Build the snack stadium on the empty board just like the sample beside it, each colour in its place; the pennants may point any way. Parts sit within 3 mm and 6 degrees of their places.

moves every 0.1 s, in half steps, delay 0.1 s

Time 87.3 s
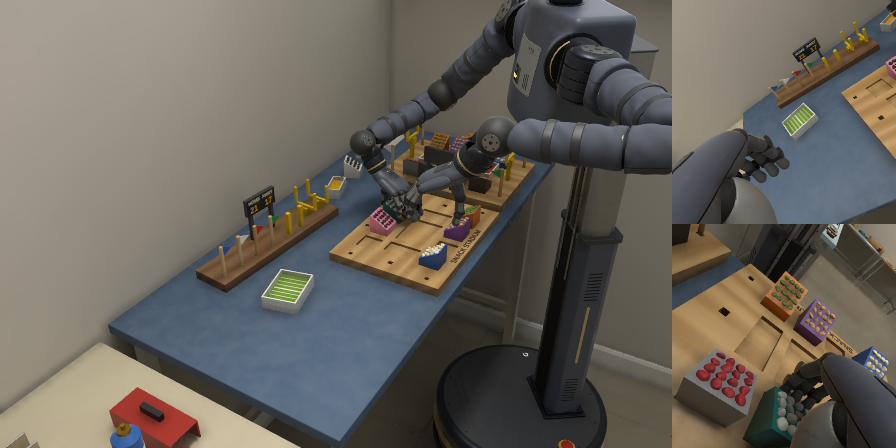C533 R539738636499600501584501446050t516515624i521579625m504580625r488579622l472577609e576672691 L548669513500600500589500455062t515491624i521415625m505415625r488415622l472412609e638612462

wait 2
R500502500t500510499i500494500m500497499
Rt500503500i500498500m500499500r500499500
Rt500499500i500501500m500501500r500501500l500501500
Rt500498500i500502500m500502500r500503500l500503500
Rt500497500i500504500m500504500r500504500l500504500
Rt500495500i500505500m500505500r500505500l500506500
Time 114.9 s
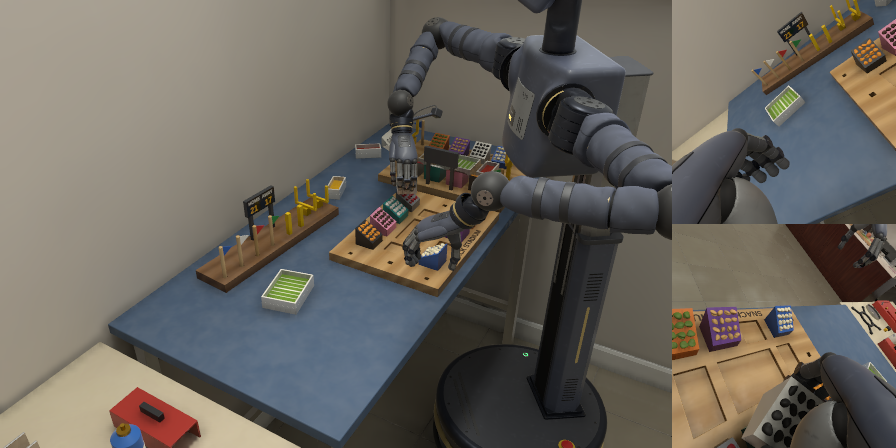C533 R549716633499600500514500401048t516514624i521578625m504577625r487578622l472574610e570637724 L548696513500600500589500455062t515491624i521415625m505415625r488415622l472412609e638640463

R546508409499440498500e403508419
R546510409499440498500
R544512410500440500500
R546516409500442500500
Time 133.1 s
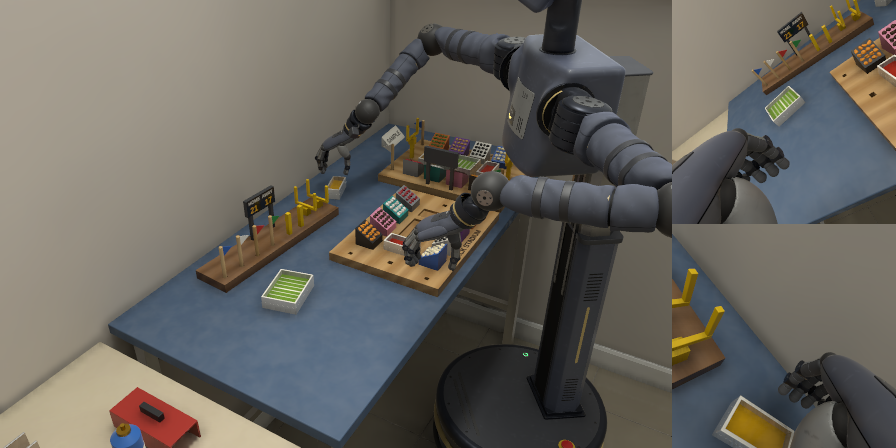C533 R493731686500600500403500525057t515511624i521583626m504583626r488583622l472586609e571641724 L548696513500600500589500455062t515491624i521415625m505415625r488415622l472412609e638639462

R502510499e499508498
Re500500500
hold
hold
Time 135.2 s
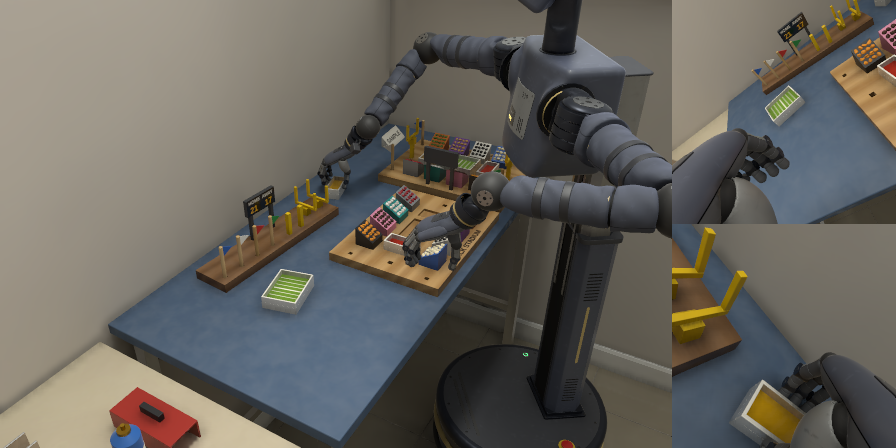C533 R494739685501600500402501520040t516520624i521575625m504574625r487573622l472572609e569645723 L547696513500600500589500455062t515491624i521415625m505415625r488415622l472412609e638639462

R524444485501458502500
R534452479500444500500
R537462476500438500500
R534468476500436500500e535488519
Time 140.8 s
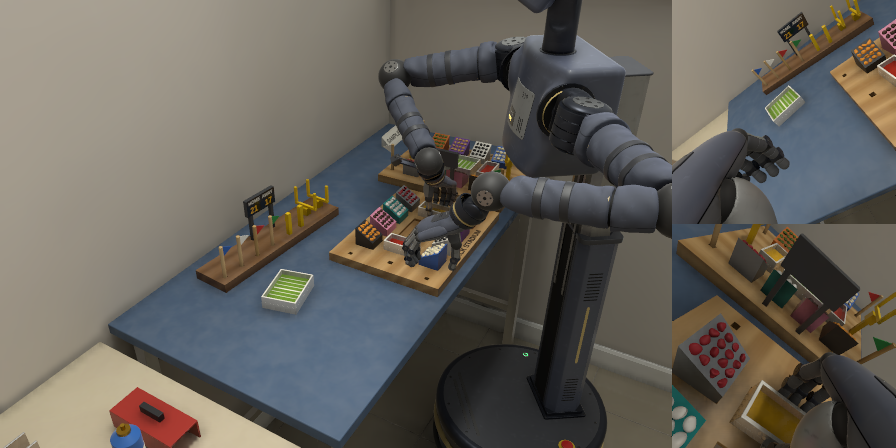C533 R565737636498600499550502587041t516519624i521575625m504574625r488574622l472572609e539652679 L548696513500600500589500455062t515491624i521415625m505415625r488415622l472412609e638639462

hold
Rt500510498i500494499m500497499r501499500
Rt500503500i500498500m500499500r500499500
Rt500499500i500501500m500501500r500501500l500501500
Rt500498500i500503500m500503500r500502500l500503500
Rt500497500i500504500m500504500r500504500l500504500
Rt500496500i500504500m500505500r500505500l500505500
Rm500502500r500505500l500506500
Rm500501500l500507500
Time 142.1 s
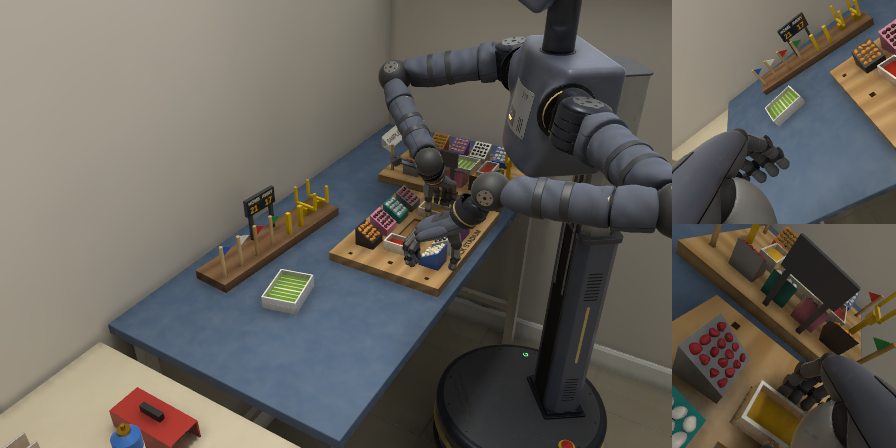C533 R565736636498600499550502587051t515514624i521580625m504579625r488580622l472582610e539651680 L547696513500600500590500455062t515492624i521415625m505415625r488415622l472412609e636638462

R484420502500528500500 L424476539500496500500t501520499i500480499m500480500r500481500l500485494
R475422503502546499500 L404492548500494500500r500486500l500487494
R468432503502556499500e515458548 L393502553500494500500r500492500
R467444501499562498500e519464548 L393508553500494500500r500496500e368482525
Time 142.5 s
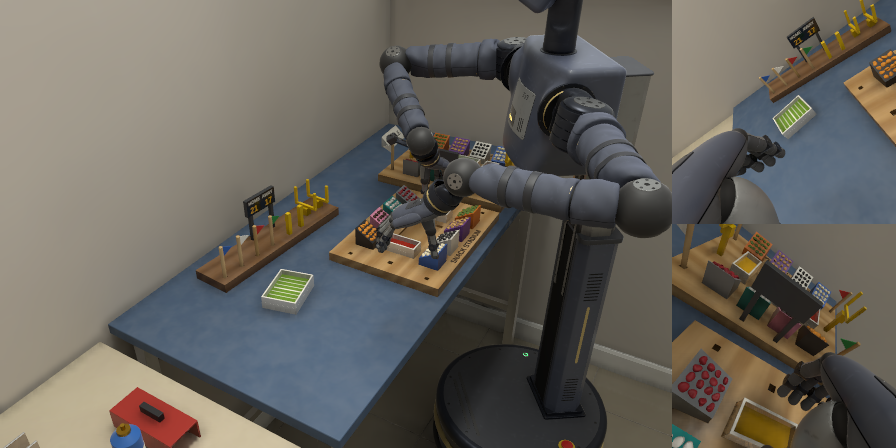C533 R561717637498600500574501567051t515514624i521580625m504579625r488580622l472583610e541641689 L526692524500600500591500459096t515511623i522394624m504395626r488396622l472396602e610635462

R468452500499564498500 L395514552e375484535
R470456502500562500500 L396518554500496503500
R468460503500562500500 L396524554498494501500
R468464503500562500500 L395528552500494500500
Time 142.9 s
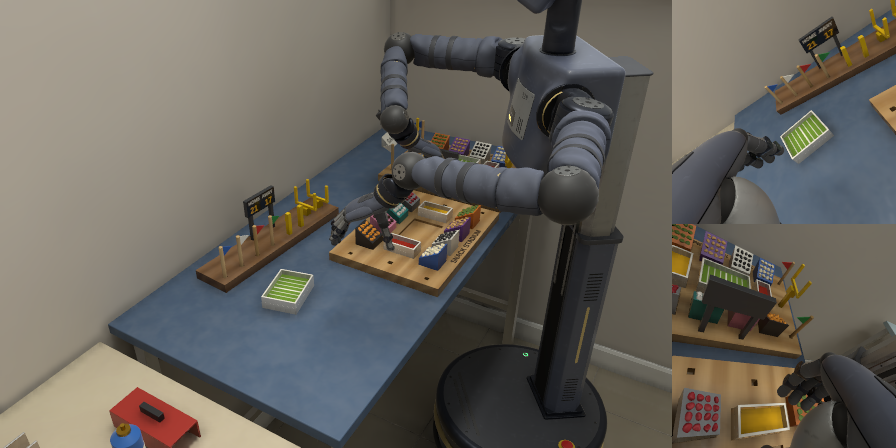C533 R554707637499600501597501525051t515514624i521580625m504579625r488580622l472583610e546637699 L503696535501600500592499462096t516512623i522394624m504394626r488393622l472395602e583633472

R468468503500562500500e527484542 L395532549501494502500
R468468503500562500500e528482539 L398538550500494503500
R470470502500562500500e528486536 L401544548500494503500
R470472502498562501500e530490535 L405550545
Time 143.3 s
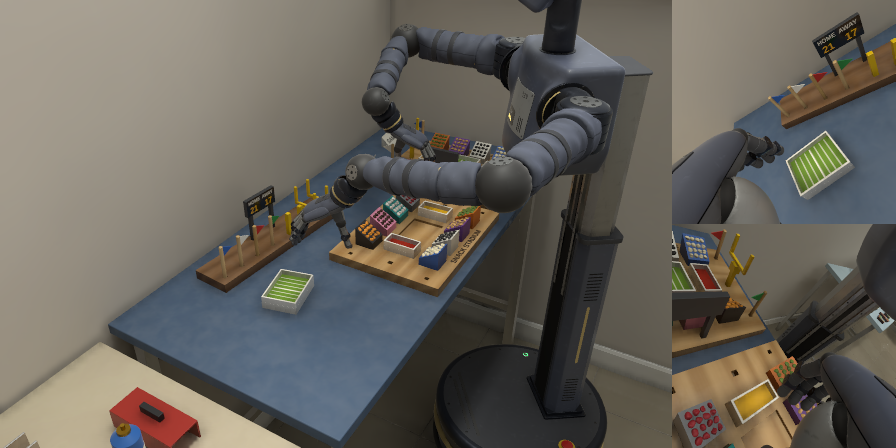C533 R547700638500600501597501478051t515514624i521580625m504579625r488580622l472583610e552634708 L481704547501600500594499466096t516512623i522394624m504394626r488393622l472395602e563637487

R468472503498562501500e531492534 L417554539500496503500
R468474503500562500500e531492534 L433556530500496503500e454530570
R470476502500562500500e534496530 L457554518e468528555
R471478501498560501500e531494530 L476548507500498503500
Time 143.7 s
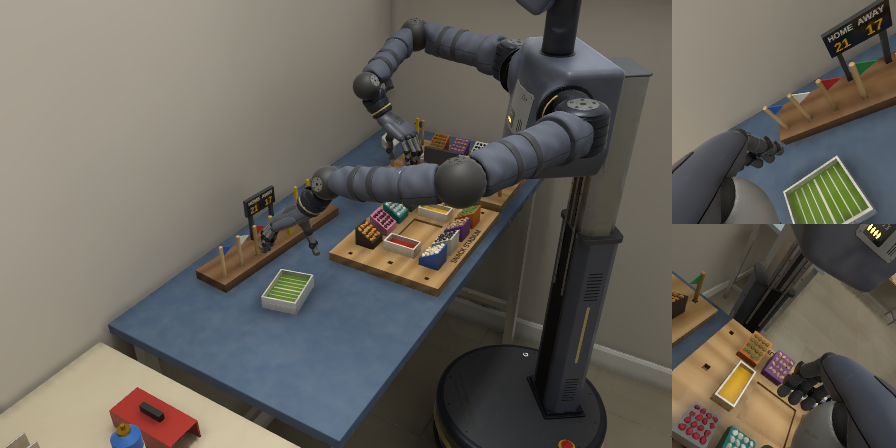C533 R539694638500600501576501435051t515514624i521580625m504579625r488580622l472583610e559632715 L466715554500600500595500468096t516512623i522394624m504394626r488393622l472395602e552644503

R471478501498560501500e532494529 L493534500
R470478502500562500500e535486529
R470482502500562500500
R470482502498562501500 L500496497500500500500
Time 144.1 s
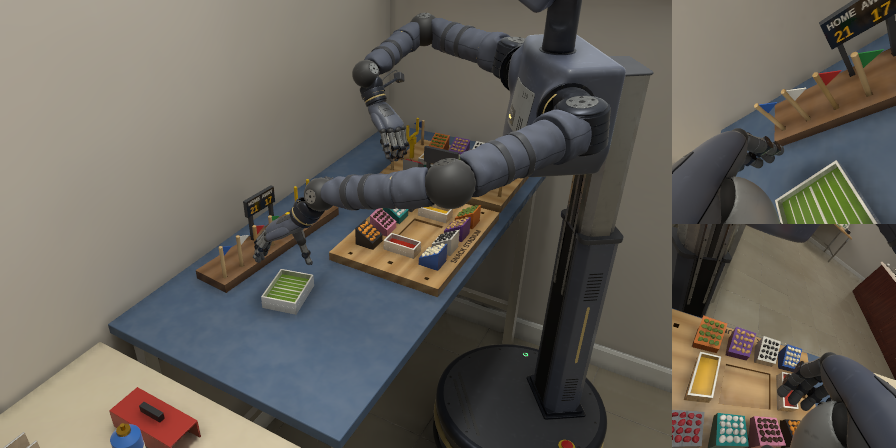C533 R532690639500600501538501408051t515514624i521580625m504579625r488580622l472583610e566630721 L465720554500600500595500468096t516512623i522394624m504394626r488393622l472395602e552647504

R470484502498562501500
R470486502500560500500 L500500500
R472492502500556500500e522484514
R476498500500550500500
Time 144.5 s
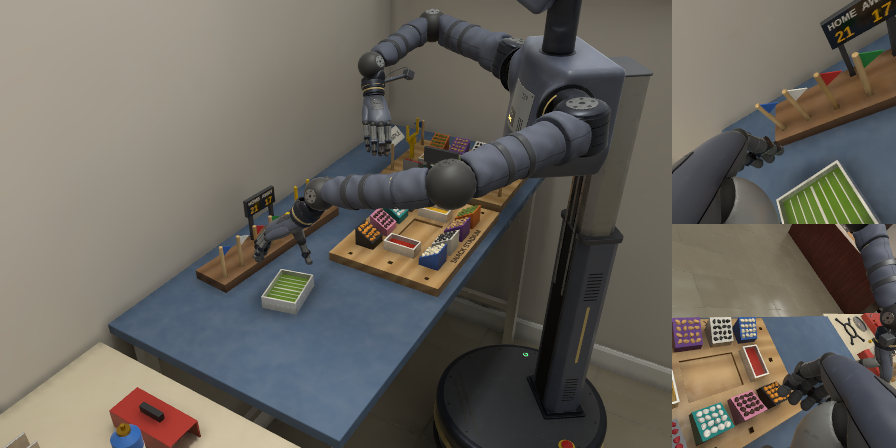C533 R526687639500600500494500400051t515514624i521580625m504579625r488580622l472583610e572628725 L465719554500600500595500468096t516512623i522394624m504394626r488393622l472395602e552646504

R482504498500540500500
R487510502500528500500
R492508503498514501500
hold
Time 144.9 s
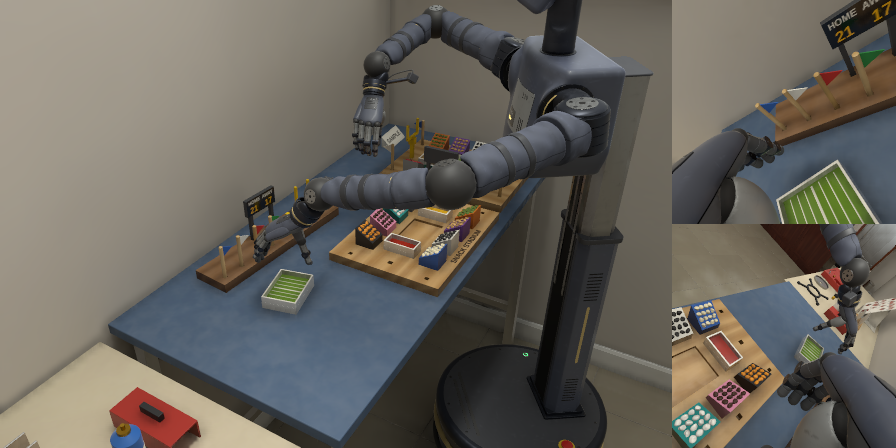C533 R522688639500600500472500404051t515514624i521580625m504579625r488580622l472583610e573627726 L465720554500600500595500468096t516512623i522394624m504394626r488393622l472395602e552646504

R502502499501502502500
R502500499
hold
R500500500 L500502500
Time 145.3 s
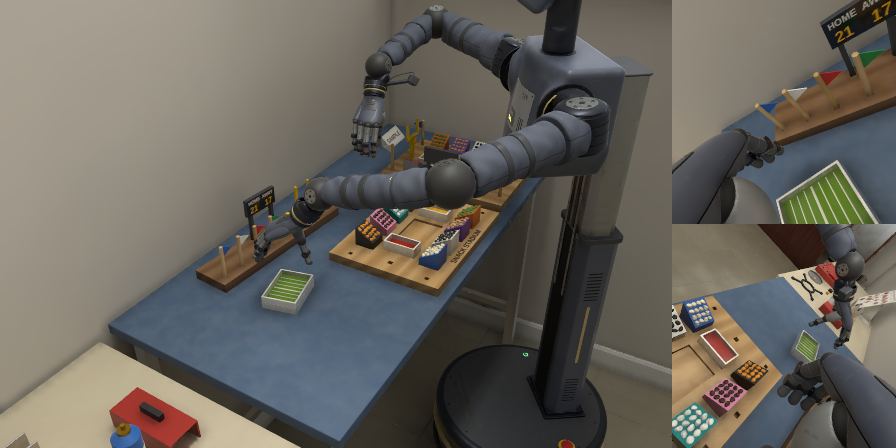C533 R523689639500600500471500404051t515514624i521580625m504579625r488580622l472583610e574627726 L465720554500600500595500468096t516512623i522394624m504394626r488393622l472395602e552646504

R500510500e497510500 L500510500e500510500
R500528500e497526500 L500526500e500526500
R500542500e499538498 L500542500e500538500
R500546500e499544498 L500548500e498544501
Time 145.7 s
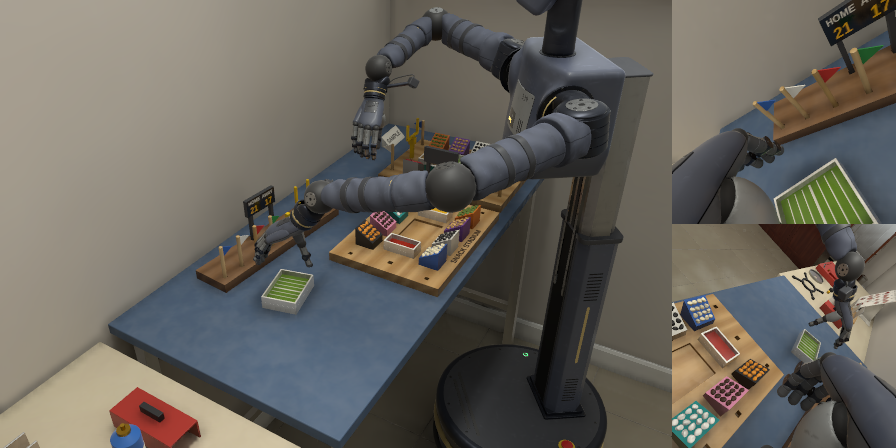C533 R523693639500600500471500404051t515514624i521580625m504579625r488580622l472583610e573632726 L465724554500600500595500468096t516512623i522394624m504394626r488393622l472395602e552652505

R500544500e500544500 L499544498e500544500
R500536500e500540500 L500534500e500538500
R500520500e500526500 L500518500e500524497
hold
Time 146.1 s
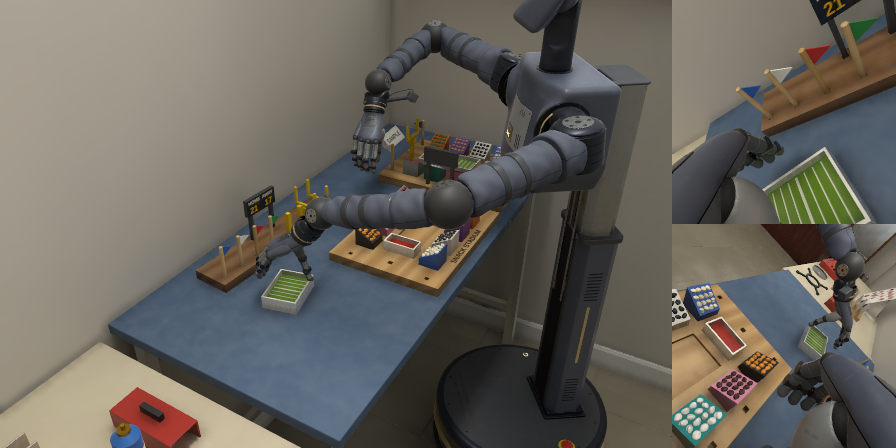C533 R522702639500600500471500404051t515514624i521580625m504579625r488580622l472583610e573640726 L465733554500600500595500468096t516512623i522394624m504394626r488393622l472395602e552659504

hold
hold
hold
L500504500
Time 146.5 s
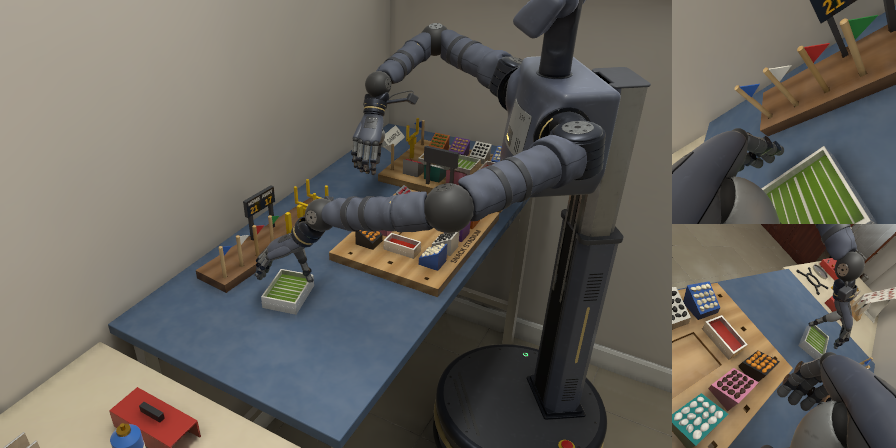C533 R522702639500600500471500404051t515514624i521580625m504579625r488580622l472583610e573640726 L465733554500600500595500468096t516512623i522394624m504394626r488393622l472395602e552659504

L503514500
L504524499500502500500
L503530500
L500528500t499492501i499504501m500504500r500504500l500503502
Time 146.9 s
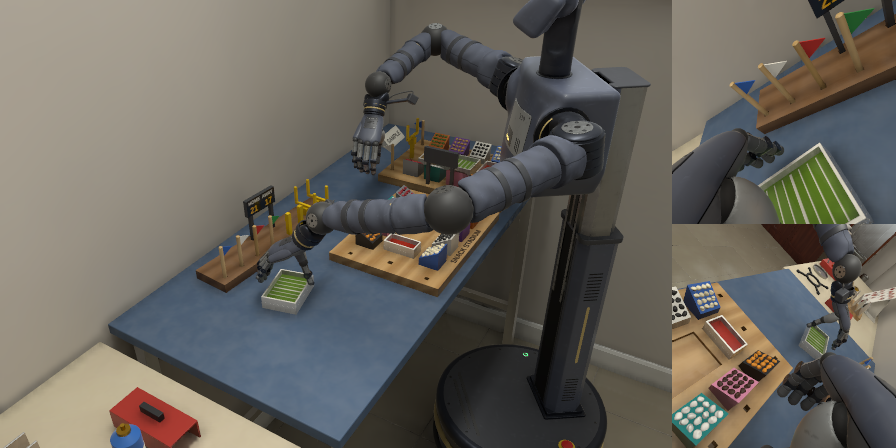C533 R522702639500600500471500404051t515514624i521580625m504579625r488580622l472583610e573640726 L465737554500600500595500468096t516512623i522394624m504394626r488393622l472395602e552662505

L500524500t499491501i499512501m500512500r500512500l500509505
L500516500i500512501
Lt500494500i500505500m500504500r500509500l500504502
L503504500t500493502i500500501m500499500r500499500l500503501
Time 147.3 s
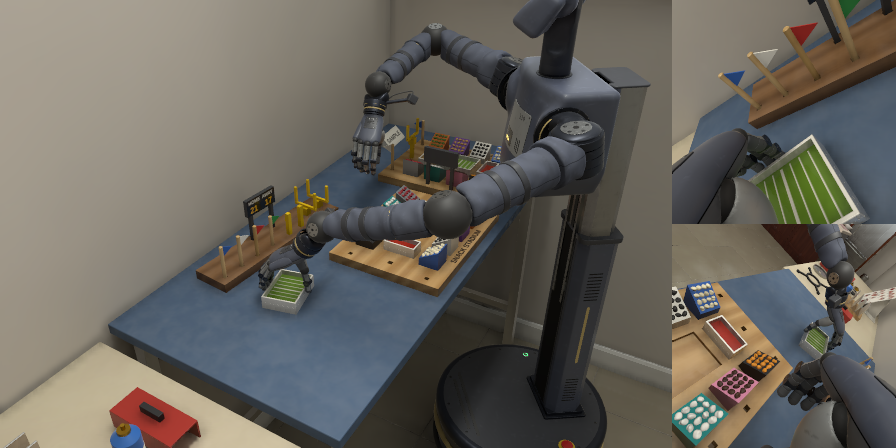C533 R522702639500600500471500404051t515514624i521580625m504579625r488580622l472583610e573640726 L465741554500600500595500468087t515505624i521404625m504403625r488404622l472404606e552664506

Lt501483502i500504501m500501500r500501500
Lt501475502i500511502m500505500
R500500500 Lt501474501i500514502m500507500
Lr500504501
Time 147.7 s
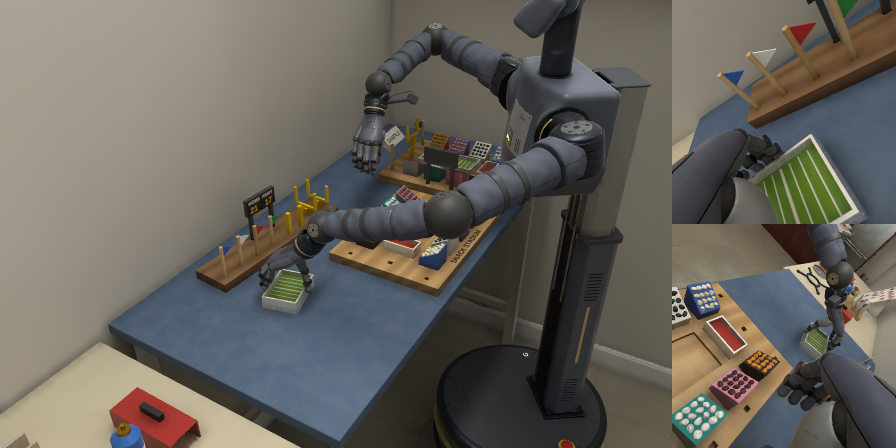C533 R523702639500600500471500404051t515514624i521580625m504579625r488580622l472583610e573640726 L465741554500600500595500468085t515502625i521402626m504402625r487402621l473409608e552664506

L500498500
L500468500
L503434500m500507500
L510402507e504442478
L529394521500502500500
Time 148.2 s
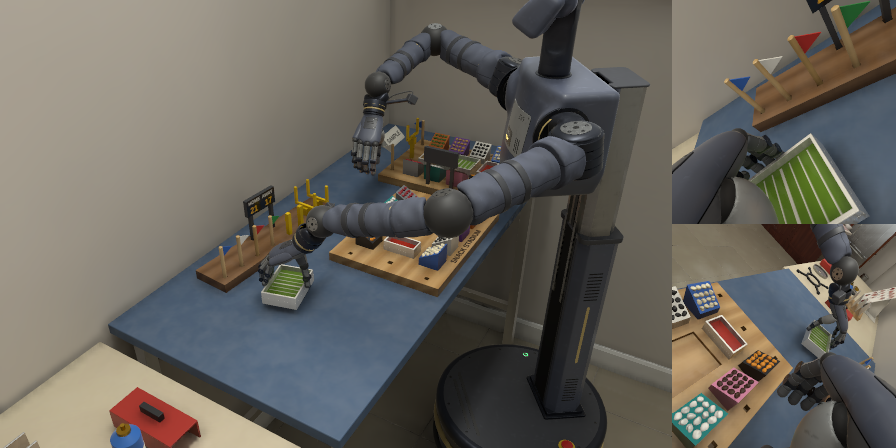C533 R522702639500600500471500404051t515514624i521580625m504579625r488580622l472583610e573640726 L466729555500600500595500468085t516502625i521402626m504402625r487402622l473409608e553657502

L560416543500506500500
L587450561500508500500
L599470567500508500500
Re499500498 L600478569500508500500t499476500r501503500e507482490
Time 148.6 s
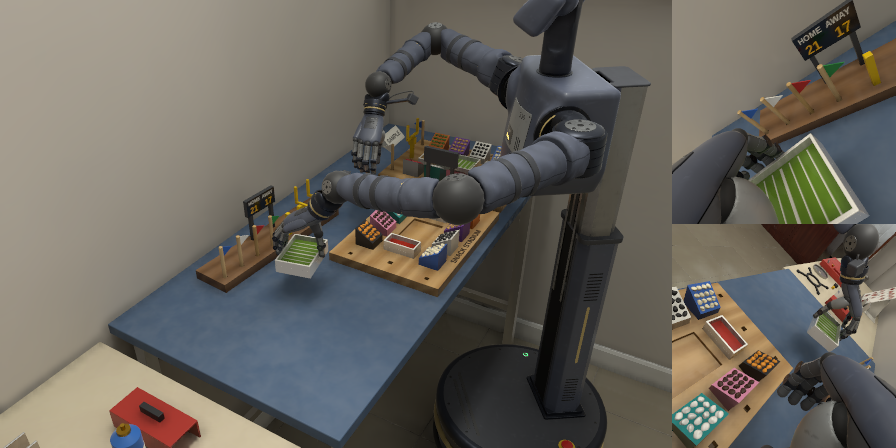C533 R522702639500600500471500404051t515514624i521580625m504579625r488580622l472583610e573640726 L480717565500600500593500464085t516502625i521402626m504402625r487402622l473409608e556650496

L601484570499508498500e500486500
L604490571499508498500e496494505
L602492572502508499500e493498510
L602494572502508499500e487500519
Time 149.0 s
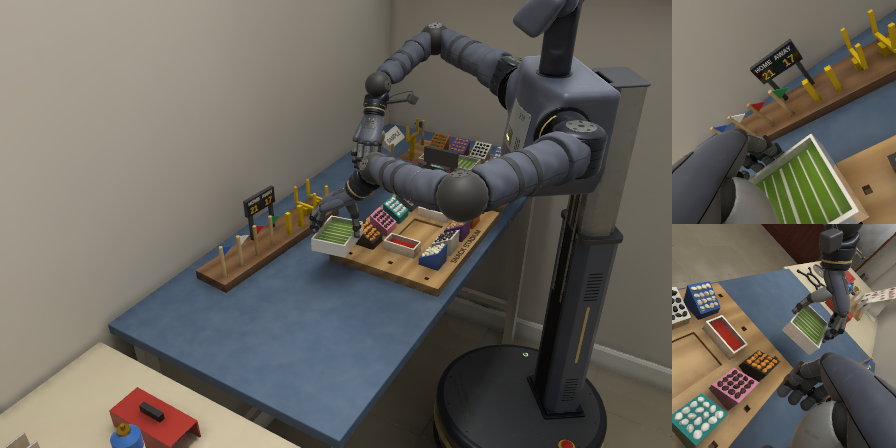C533 R522702639500600500471500404051t515514624i521580625m504579625r488580622l472583610e573640726 L505714582499600500591500458085t515502625i521402626m504402625r488402622l473409608e556648497

L603498569499508498500e479506529
L603502569499508498500e474508543
L602504572502508499500e472512554
L602510572500508500500e468516562
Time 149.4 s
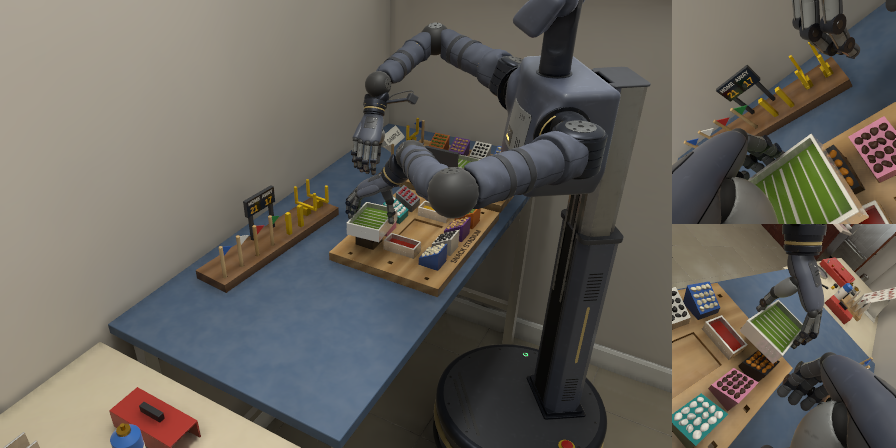C533 R522702639500600500471500404051t515514624i521580625m504579625r488580622l472583610e573640726 L525715595500600500588500453085t515502625i521402626m504402625r488402622l473409608e550650506

L600514569500508500500e469526574
L598520566499508498500e471530580
L585532558499508498500e478538579
L567544546500506500500e486546564
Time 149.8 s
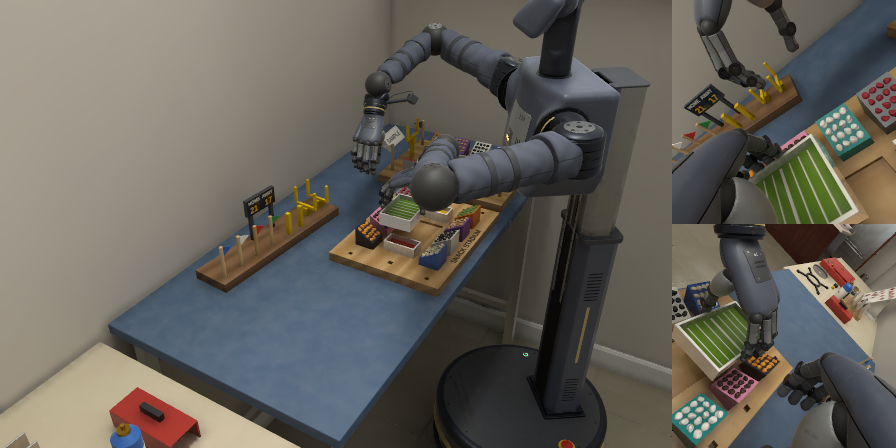C533 R522702639500600500471500404051t515514624i521580625m504579625r488580622l472583610e573640726 L549720612500600499585500447085t515502625i521402626m504402625r488402622l473408608e544657523

L536552523502504499500e498544536
L512550506e504534512
L500530497e504518502
L499508498500500500500
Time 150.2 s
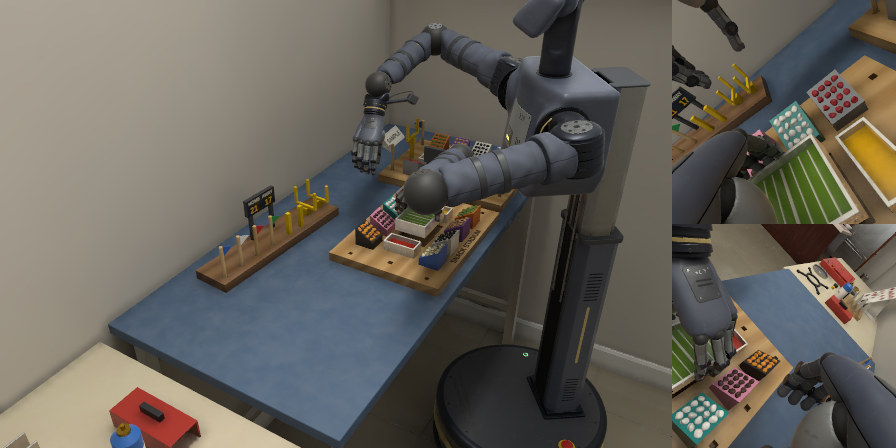C533 R522702639500600500471500404051t515514624i521580625m504579625r488580622l472583610e573640726 L554730615501600500584500446085t515502625i521402626m504402625r488402622l473408608e544665528

hold
hold
Li499514501r500505501
L502498499
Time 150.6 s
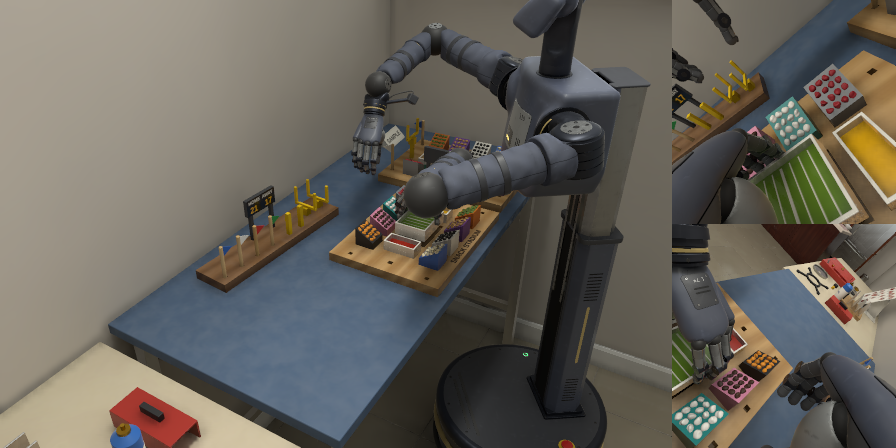C533 R522702639500600500471500404051t515514624i521580625m504579625r488580622l472583610e573640726 L553730615500600500584500446085t515502625i521402626m504402625r488402622l473408608e544665528

L502500499
L502504499
L501508502
L503508500
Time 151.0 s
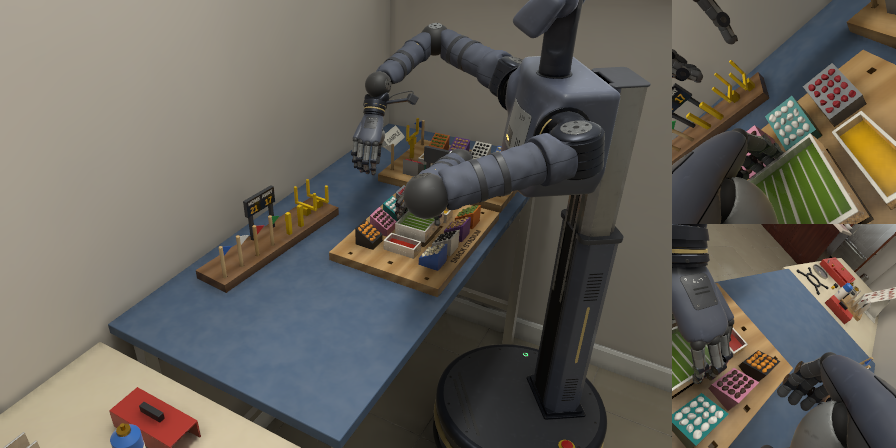C533 R522702639500600500471500404051t515514624i521580625m504579625r488580622l472583610e573640726 L553732615500600500584500446085t515502625i521403625m504402625r488402622l473408608e544666528

L502508499
L500506500
L500506500
L500506500
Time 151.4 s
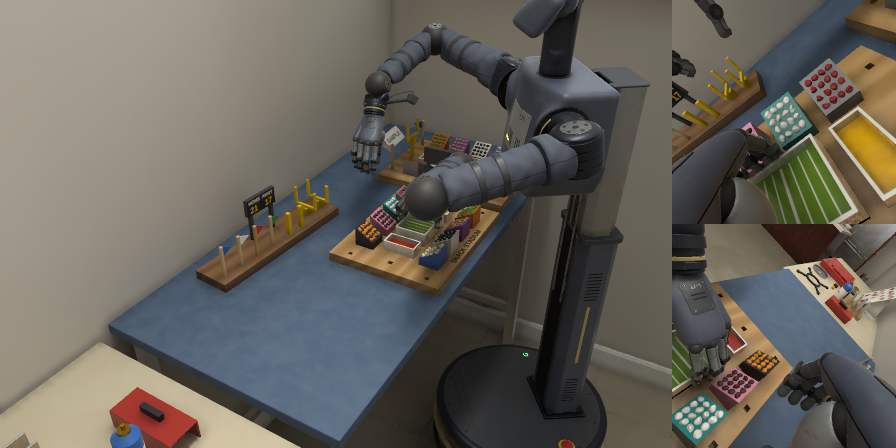C533 R522702639500600500471500404051t515514624i521580625m504579625r488580622l472583610e573640726 L554734615500600500584500446085t515502625i521403625m504402625r488402622l473408608e545667528

L500508500
L502508499
Li500513502r501503500
L500500500
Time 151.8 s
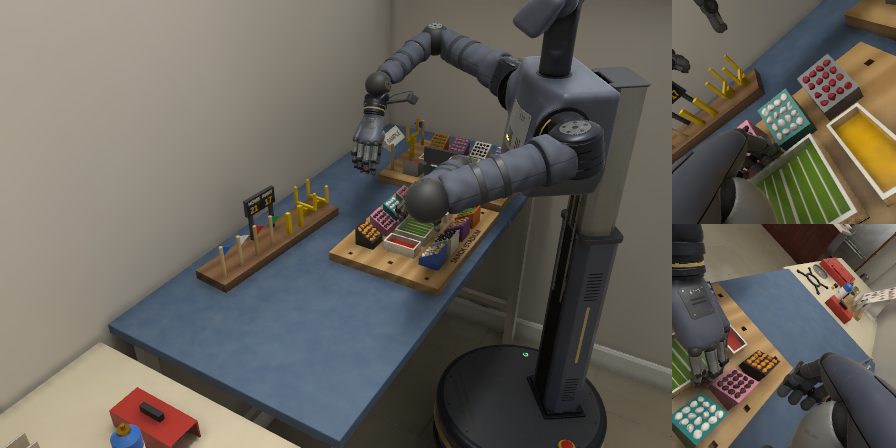C533 R522702639500600500471500404051t515514624i521580625m504579625r488580622l472583610e573640726 L554736615500600500584500446085t515502624i520403625m504402625r487402622l473407608e545669528

hold
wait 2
L502500499t500488501i500507501m500504500r500502500l500499500
Lt500501500i500501500m500501500r500501500l500501500
Lt500501500i500498500m500498500r500498500l500499500
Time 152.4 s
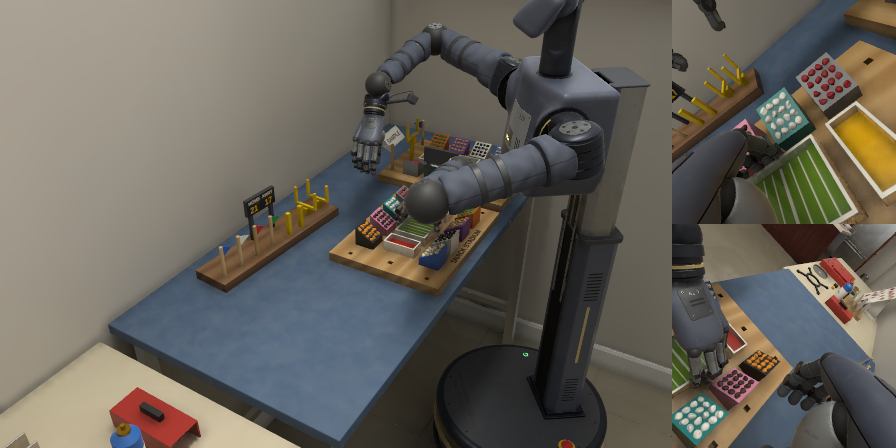C533 R522702639500600500471500404051t515514624i521580625m504579625r488580622l472583610e573640726 L553736615500600500584500446086t515502624i521402625m504402625r488402621l473407608e545669528

Lt500502500i500497500m500497500r500497500l500497499
Lt500503500i500497500m500496500r500496500l500495498
Lt500505500i500496500m500496500r500496500l500493497
Li500498500m500498500l500493496
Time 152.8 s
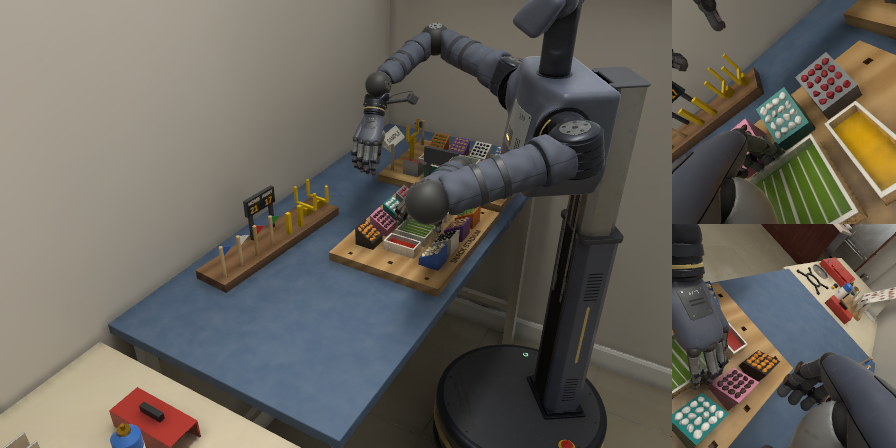C533 R523702639500600500471500404051t515514624i521580625m504579625r488580622l472583610e573640726 L554736615500600500584500446093t515506624i521398625m504398625r488398621l473404606e545669528

hold
Ll499497498
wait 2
Rt500499500i500501500
Rt499494501i498508501m500491497r500494498l501498500
Rt499484501i496517501m501474481r501477488l503483498
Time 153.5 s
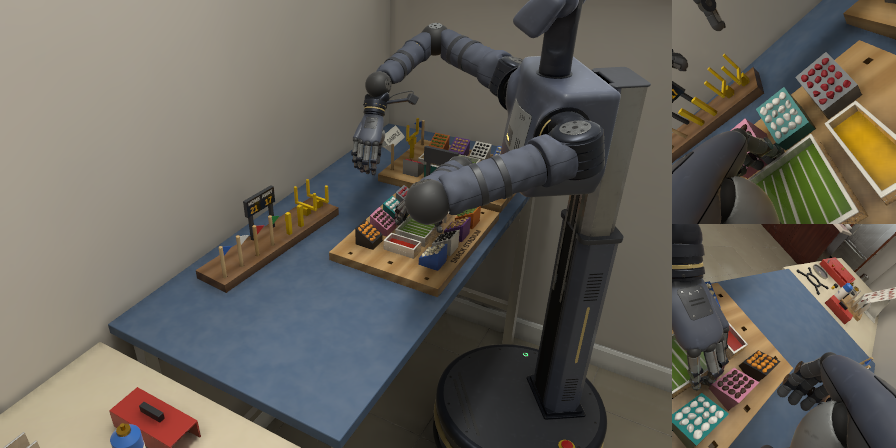C533 R523702639500600500471500404051t515514624i521580626m504579625r488580622l472583610e573640726 L554736615500600500584500446096t515509624i521397625m504397625r488396622l473401605e545669528

Rt500478499i495521499m501467462r502461465l506463484
Rt501480498i496517497m502476456r502468455l506459462
Rm501489469r502484458l503475456
Rt500495499r501497477l501492469
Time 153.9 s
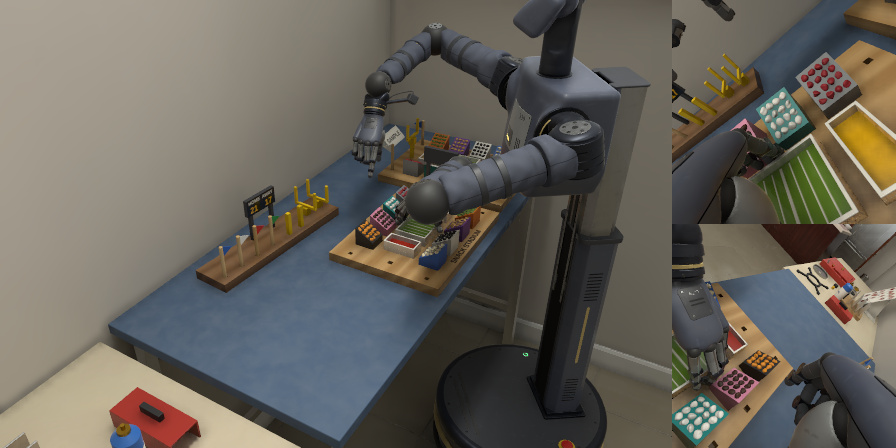C533 R523702639500600500471500404070t515489623i516604624m506545579r490540576l479538575e573640726 L554736615500600500584500446096t515509624i521397625m504397625r488396622l473401605e545669528

Rm500499495l500500485
Ri500501500l501500495
Rr500500499l500501497
R494496499t500504501i500489502l500501498 L500492500
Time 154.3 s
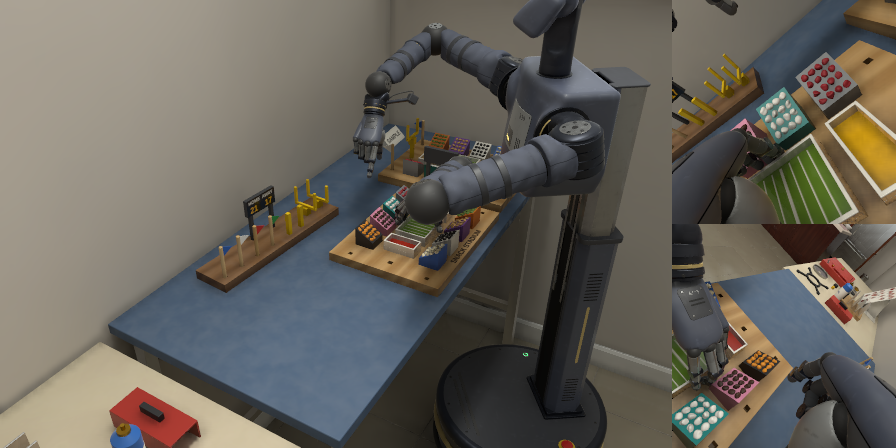C533 R523702639500600500471500404072t515488623i515606624m506544574r490540567l479539561e573640726 L554736615500600500584500446096t515509624i521397625m504397625r488396622l473401605e545669528

R473484492500504500500t500513501 L499462498e494472499
R444476486500510500500t500515501i500488501 L493428490e492448486
R415486480500516500500t500512500i500489500 L482406471e498428462
R395502473500522500500t500511500i500489500 L471400452500498500500e507420434
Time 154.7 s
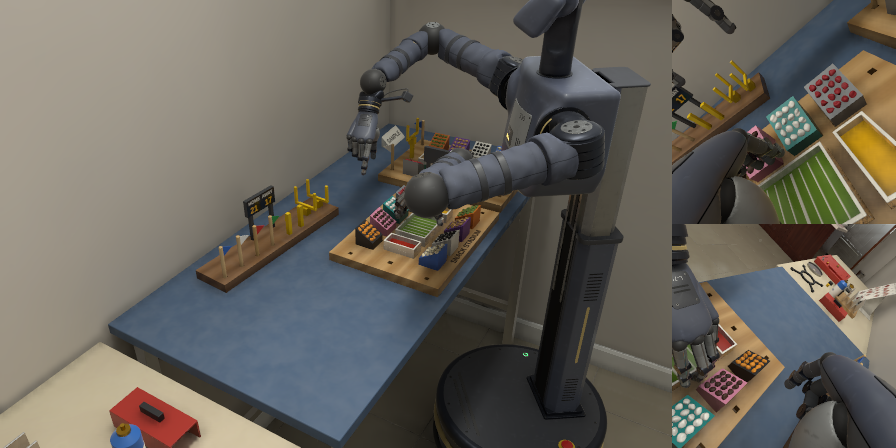C533 R514699637500600500466500406052t515501625i516593626m506544574r490540566l478539559e567638721 L553725613500600500584500446096t515509624i521397625m504397625r488396622l473401605e544659524

R387518472500524500500t500513500i500489500 L461404434e522424413
R386528473500522500500t500513500i500489500 L459410421500498500500e540428403
R388538474500522500500t500511500i500489500 L460416413500496500500
R394544475501522502500t500509500i500488500 L463422409
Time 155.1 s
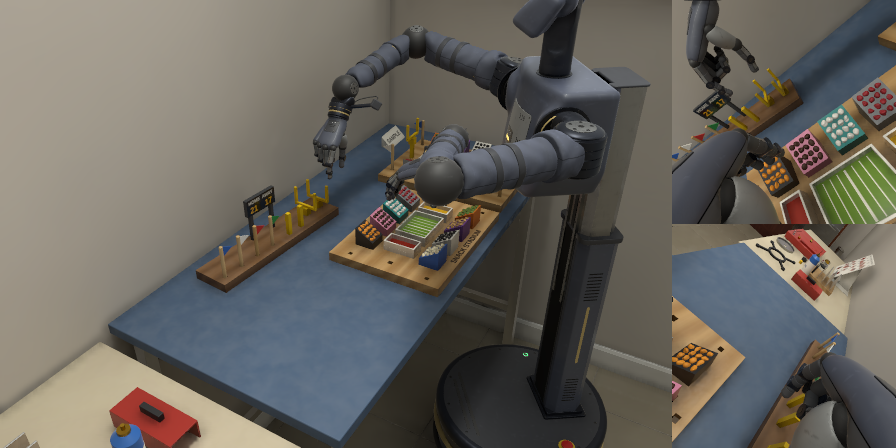C533 R489703632501600500451500413031t515515625i515579626m506544574r490540566l478539559e552639707 L544704598500600500585500447096t515509624i521397625m504397625r488396622l473401605e552643503

R410554480501518502500t500508500i500494500 L466428404500498500500
R427556483500514503500t500508500i500494500 L470430399500496500500
R453556489500510503500t500503500i499496500 L479434395
R475548496t500500499i499497500e487522475 L487438392499498498500e605484421
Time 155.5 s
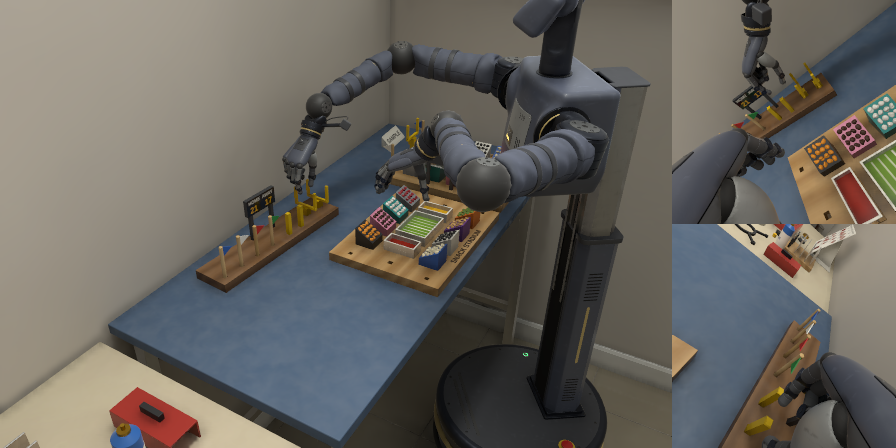C533 R471714627501600500440500420017t515525625i516570626m506543574r490540566l478539559e544648694 L537689577500600501586501450096t515509624i521397625m504397625r488396622l473401605e572637481

R490526500500502503500t500505499i500492499m500500499r500500499e495508489 L493442390499496498500e610494427
Rt500502500i500499500m501500500e499502498 L499444388500496500500e613506438
R501500502m500500501 L508448384498496501500
Rm500500501 L517454382
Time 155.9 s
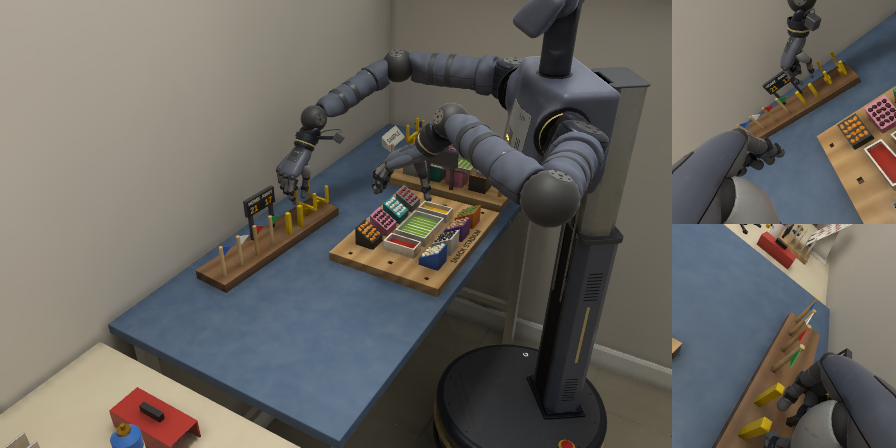C533 R469719627500600500439500421012t515527624i515566626m507543574r490540566l478539559e543649693 L537674549500600501588501452096t515509624i521397625m504397625r488396622l473401605e597638466

Ri500501500 L524460382499496498500
Rr500500501 L530466386
L534476395499498498500
L536488409497498500500
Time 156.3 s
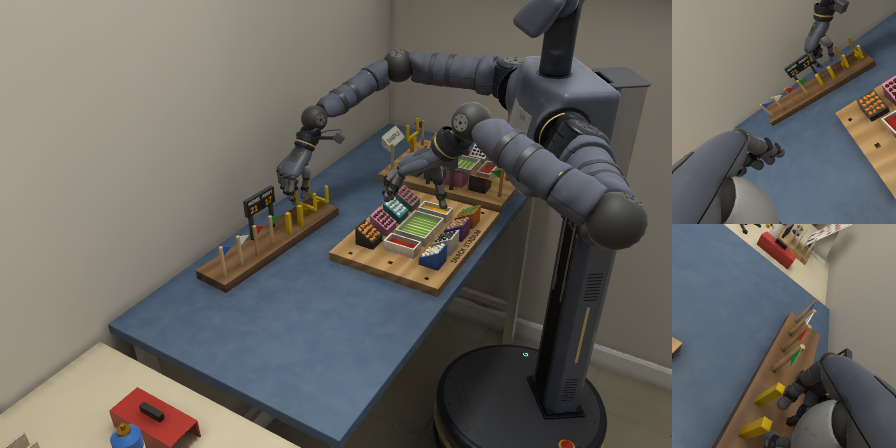C533 R469719627500600500439500421013t515527624i515566626m506543575r490540566l478539559e543649693 L542667527500600501589500454096t515509624i521397625m504397625r488396622l473401605e620645461

L530504432497498500500
L522516455
L509512479
L501504494500498500500
